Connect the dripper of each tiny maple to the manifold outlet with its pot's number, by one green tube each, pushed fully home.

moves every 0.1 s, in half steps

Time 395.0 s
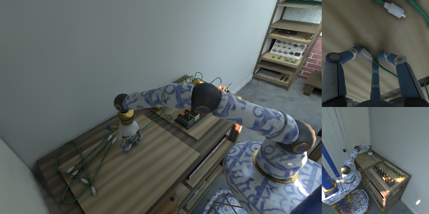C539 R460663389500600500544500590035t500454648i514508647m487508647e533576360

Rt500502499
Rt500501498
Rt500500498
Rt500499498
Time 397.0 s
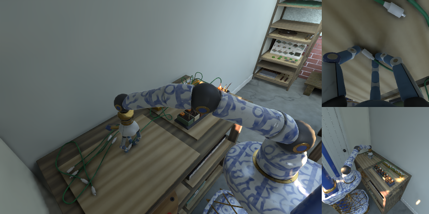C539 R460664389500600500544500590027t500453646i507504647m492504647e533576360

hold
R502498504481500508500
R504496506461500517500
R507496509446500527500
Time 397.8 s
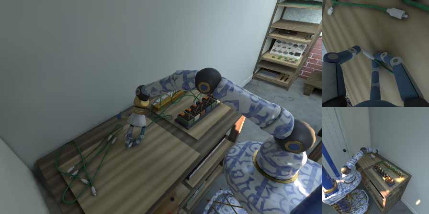C539 R461663390475581448536558573026t500453647i507504647m492504647e541577387

R502500506463500517500
R502500502477500512500
R500500502487500507500
R500500500
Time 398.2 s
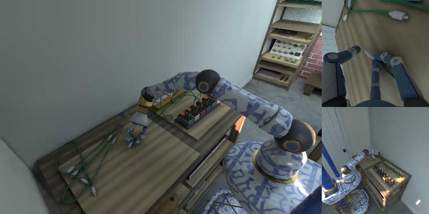C539 R461663390468568434529574561026t500453647i507504647m492504647e544583395

hold
hold
hold
Rt500506501
Rt500503502
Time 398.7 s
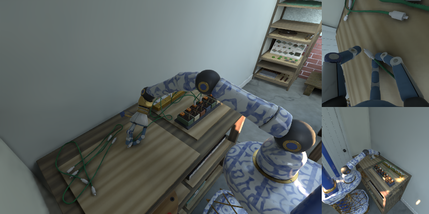C539 R461663390468567433529574560024t500456647i507504647m492504647e544583395

Rt500504502
Rt500505501
Rt500507501
Rt500507500
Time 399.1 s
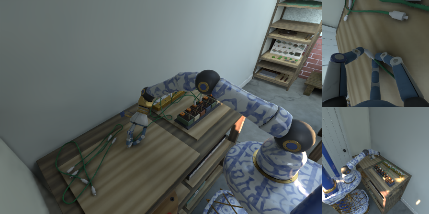C539 R461663390468567433529574560020t500462649i507504647m492504647e544583395

Rt500508500
Rt500508500
Rt500508500
Rt500508499
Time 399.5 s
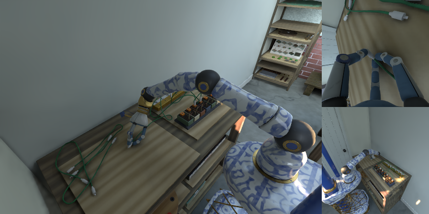C539 R461663390468567433529574560014t500472649i507504647m492504647e544583395

Rt500509498
Rt500509498
Rt500507499
Rt500505499m501500500
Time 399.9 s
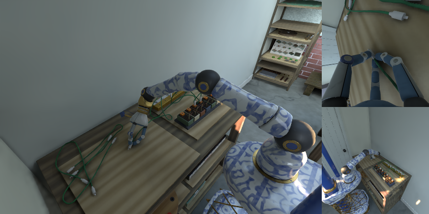C539 R461663390468567433529574560008t500481647i507504647m492504647e544583395

Rt500501500i497499500m503498500
Ri495497500m501499500
Rt500502499i498499499m502499499
Rt500507498i493496496m508496496
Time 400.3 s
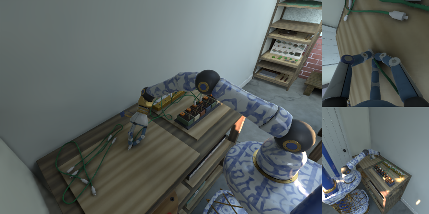C539 R461663390468567433529574560006t500481647i506503648m492504648e544583395

Rt500511495i489494492m513493492
Rt500513494i485492490m516491490
hold
R502498500t500508497i488494492m512493492
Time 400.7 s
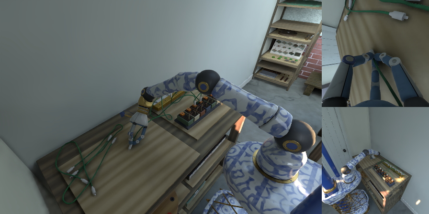C539 R461663390468567433529574560001t500486645i505502647m495503646e544583395

R502496500t500506498i490495494m510494494
R500492500
R500490500
R500490500
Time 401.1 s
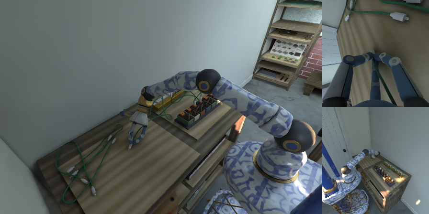C539 R461661390468567433529574560001t500486646i505502647m495503647e544582395

R500490500
R500492500
R500494500
hold
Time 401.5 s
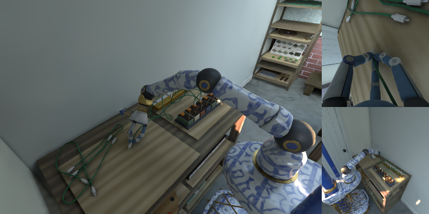C539 R461660390468567433529574560001t500486646i505502647m495503647e544581395

hold
hold
R503480508502496502500
R506456518506494505500
R509428529511490507500
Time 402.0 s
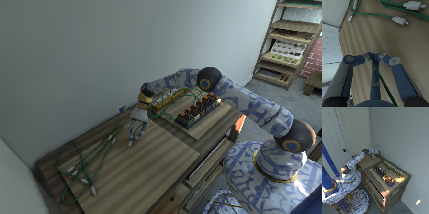C539 R461656392468568434526573563001t500486646i505502647m495503647e545579395

R511406537513486511500
R514394543515482513500
R514392549517480513500t500508497i488494493m512493493
R515396557519476514500t500509496i487493492m513492492
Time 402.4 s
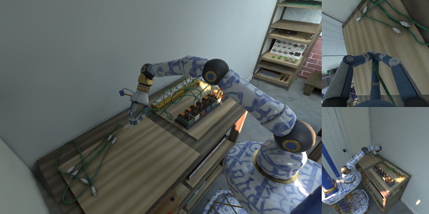C539 R464635401469572438512567573001t500486646i505502647m495503647e549572395

R519404563521474516500t500510495i485493490m515492490
R531418562523470516500i485492490
R545430558526466518500
R555442556528462518500
